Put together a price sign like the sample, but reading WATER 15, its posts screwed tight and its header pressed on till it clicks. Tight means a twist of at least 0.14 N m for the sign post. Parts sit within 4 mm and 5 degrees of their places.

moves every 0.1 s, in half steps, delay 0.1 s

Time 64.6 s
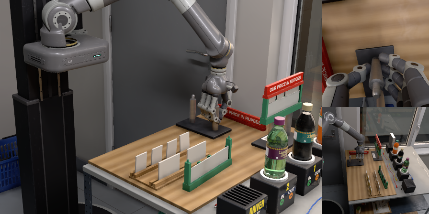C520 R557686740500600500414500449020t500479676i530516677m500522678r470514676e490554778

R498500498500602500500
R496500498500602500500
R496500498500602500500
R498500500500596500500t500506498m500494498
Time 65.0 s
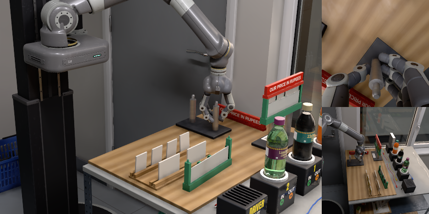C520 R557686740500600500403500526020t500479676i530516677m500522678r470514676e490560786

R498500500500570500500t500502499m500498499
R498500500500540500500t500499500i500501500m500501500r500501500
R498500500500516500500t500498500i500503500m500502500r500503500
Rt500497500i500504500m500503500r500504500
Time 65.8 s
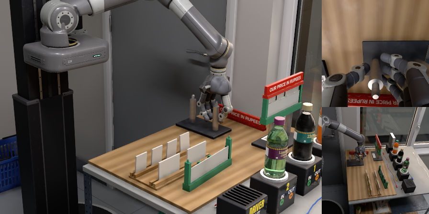C520 R557686740500600500432500573029t500474676i530521677m500527678r470520677e489565791

R500500500500456500500
R500500500500416500500r500502501
R500498498500400502500
R498498500500398502500
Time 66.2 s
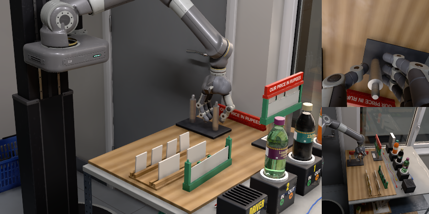C520 R557686740500600500412500547032t500472676i530526678m500527678r470526678e490562788

R500498500500398500500
R500500500500398500500
R498500500500398500500
R500498500500398500500
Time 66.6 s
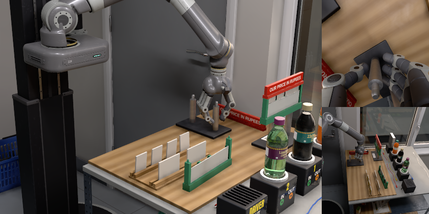C520 R557686740500600499405500469032t500472676i530526678m500527678r470526678e490555779

R500498500502398500500
R500500500502398500500
R500500500500398500500
R498498500500398500500e499486466
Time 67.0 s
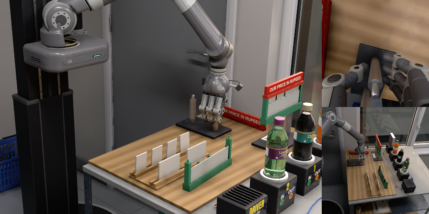C520 R557686740500600500456500410032t500472676i530526678m500527678r470526678e490550769

R498498500500398500500
R500500500500398500500
R500500498500398502500
R500500498500398502500
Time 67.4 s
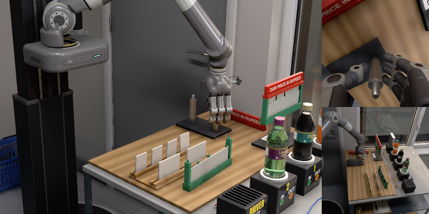C520 R557686740500600500534500406032t500472676i530526678m500527678r470526678e490546761

R500500500500398500500
R500500500500398500500
R498498500500398500500
R500498500502398500500
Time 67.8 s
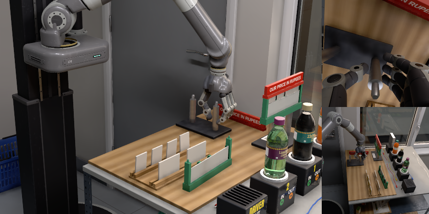C520 R557686740500600499591500459032t500472676i530526678m500527678r470526678e490545752

R500500500500398502500
R500500498500398502500
R500500500500398500500
R498500500500398500500
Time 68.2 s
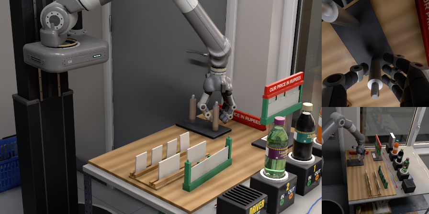C520 R557686740500600500593500537032t500472676i530526678m500527678r470526678e489545742

R498500500500398500500
R500500500500400500500
R500500500500398502500
R500500500500398502500t500504500i500497500m500495500r500496500
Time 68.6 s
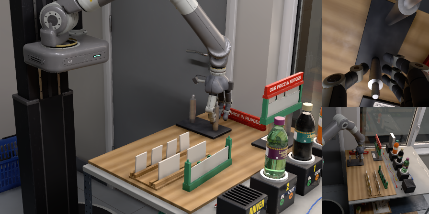C520 R557686740500600499539500592032t500472676i530526678m500527678r470526678e488545733

R500500500502398500500t500505500i500496500r500495500
R500500500502398500500t500505500m500495500r500495500
R500500498500398500500t500505500i500496500m500495500r500495500e498508476
R500500500500404500500i500496500
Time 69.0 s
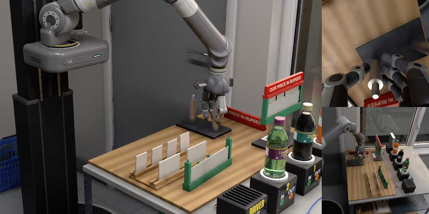C520 R557686740500600500461500592024t500475676i530523678m500523678r470522678e487548725

R498500500500430500500t500502499i500501500m500498499r500499499
R498500498500462500500t500505498i500500499m500497499r500499499
R500500500500484500500t500509497i500498499m500495498r500497499
Rt500509497r500497499
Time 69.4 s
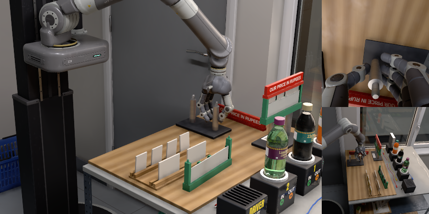C520 R557686740500600500419500559022t500477676i530521677m500522679r470519677e487549721

Rt500509497i500497500m500493498r500497499
Ri500497500m500492498
R498500502500508500500r500498500
R498500502500544500500
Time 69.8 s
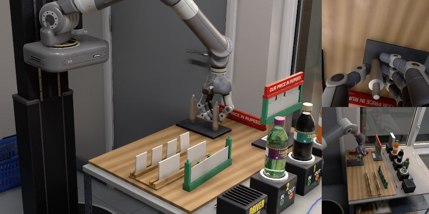C520 R557686739500600500418500557020t500479675i530518677m500522679r470516676e487549721

R498500502500584500500
R498500502500600500500t500509497r500499500
R498500502500602500500
R500500502500604500500
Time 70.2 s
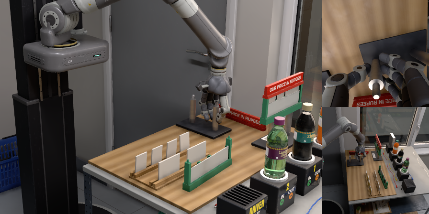C520 R557686739500600500458500591020t500479675i530517677m500522679r470515677e487548726

R500500502500604500500
R500500502498602500500
R500500502498602500500
R502500502500604500500
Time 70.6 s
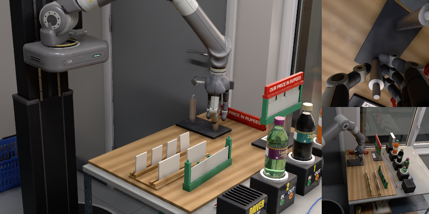C520 R556686739500600500527500596020t500479675i530517677m500522679r470515677e488546733

R502500500500604498500
R502500500500602498500
R502500500500602500500
R502500500500602500500
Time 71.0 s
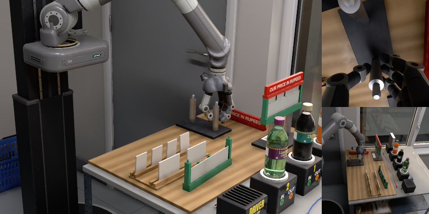C520 R556686740500600500592500539020t500479675i530517677m500522679r470515677e489544741

R502500500498602500500
R502500498498602500500
R502500498500602500500e504506548
R502500498500602500500
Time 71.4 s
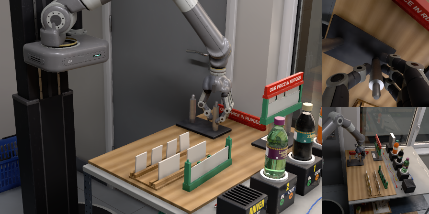C520 R556686740500600500592500461020t500479675i530517677m500522679r470515677e490545750

R502500498500604500500
R502500496500604500500
R500500496498602500500
R500500496498602500500
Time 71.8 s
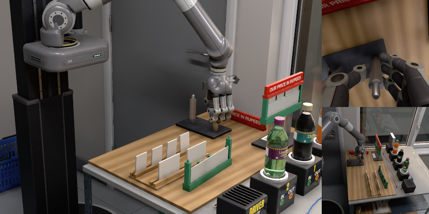C520 R557686740500600501536501407020t500479675i530517677m500522679r470515677e490547760

R500500496500602500500
R498500496500602500500
R498500496498602500500
R498500498498602500500
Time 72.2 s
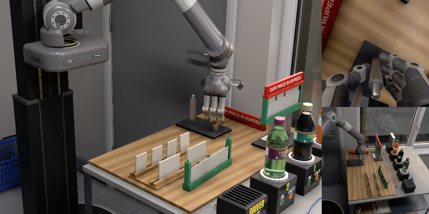C520 R557686740500600500459500409020t500479676i530517677m500522679r470515677e491550769

R498500498500602500500
R498500498500602500500
R496500498500602500500t500507498m500491497
R496500498500602500500
